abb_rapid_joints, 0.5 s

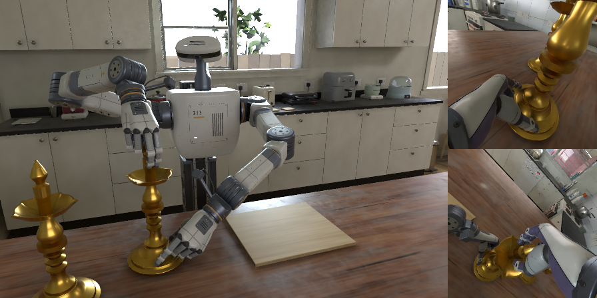R joints -53 128 71 93 94 -67 31, 609 -266 271, 0 -1 -100, 98 17 -1, 35, tips 14 22 124, 24 71 125, 6 71 125, -10 41 64, -22 39 57. L joints 79 -4 -96 49 119 -27 20, 623 -243 29, -34 -65 -68, -89 46 0, 64, tips 18 6 125, 16 -100 126, 6 -45 64, -10 -43 57, -22 -41 52. Torso joints 668. Base. Camera 1337 -302 505, -92 28 -29, 29 96 -2
T_ROB_R: MoveAbsJ [-53.2,128.2,70.5,92.7,93.9,-67.5,30.8], vmax, fine, tool0;
T_ROB_R: g_MoveTo 34.8;
T_ROB_R: Set_thumb [14.5,21.5,124.0];
T_ROB_R: Set_index [23.9,71.3,125.1];
T_ROB_R: Set_middle [6.4,71.3,125.2];
T_ROB_R: Set_ring [-9.9,40.9,64.1];
T_ROB_R: Set_little [-21.6,38.7,57.5];
T_ROB_L: MoveAbsJ [79.2,-3.8,-96.3,49.4,119.3,-26.8,20.1], vmax, fine, tool0;
T_ROB_L: g_MoveTo 63.8;
T_ROB_L: Set_thumb [18.3,6.1,125.0];
T_ROB_L: Set_index [16.3,-100.2,125.6];
T_ROB_L: Set_middle [6.1,-45.2,63.7];
T_ROB_L: Set_ring [-10.2,-42.7,56.7];
T_ROB_L: Set_little [-21.8,-41.4,51.7];
Set_torso [667.7];
Set_base [0.0,0.0,0.0];

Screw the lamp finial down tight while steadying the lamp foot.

T_ROB_R: MoveAbsJ [-64.1,133.5,78.8,66.5,131.0,-80.4,-49.1], vmax, fine, tool0;
T_ROB_R: g_MoveTo 33.7;
T_ROB_R: Set_thumb [15.0,23.4,124.0];
T_ROB_R: Set_index [23.9,69.3,125.1];
T_ROB_R: Set_middle [6.4,69.7,125.2];
T_ROB_R: Set_ring [-9.8,40.4,65.7];
T_ROB_R: Set_little [-21.5,38.8,59.7];
T_ROB_L: MoveAbsJ [78.8,-4.2,-96.3,48.6,119.3,-27.1,19.6], vmax, fine, tool0;
T_ROB_L: g_MoveTo 49.1;
T_ROB_L: Set_thumb [15.0,-5.3,127.1];
T_ROB_L: Set_index [15.0,-89.6,128.4];
T_ROB_L: Set_middle [6.1,-45.2,63.6];
T_ROB_L: Set_ring [-10.3,-42.9,56.3];
T_ROB_L: Set_little [-21.4,-40.6,52.5];
